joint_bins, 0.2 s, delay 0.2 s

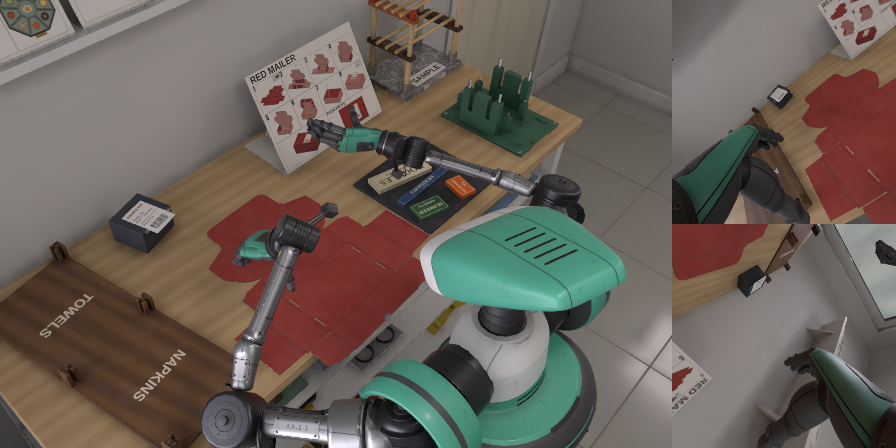R joints 61 61 -52 93 21 -1 -47, 700 -289 321, 96 -21 20, 23 97 -8, 96, tips 15 -12 123, 21 106 124, 4 106 125, -13 107 122, -28 104 102. L joints 75 36 -48 116 50 -107 57, 490 107 266, 0 0 -100, -100 0 0, 96, tips 15 12 123, 21 -106 124, 4 -106 125, -13 -107 122, -28 -104 102. Torso joints 270. Base. Camera -234 674 1330, 48 -51 -71, -72 -69 0

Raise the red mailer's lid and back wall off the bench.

126 122 137 117 176 94 141 255 128 128 128 128 128 128 128 128 128 128 128 128 128 128 128 128 128 128 128 128 128 128 255 128 128 128 128 128 128 128 128 128 128 128 128 128 128 128 128 128 128 128
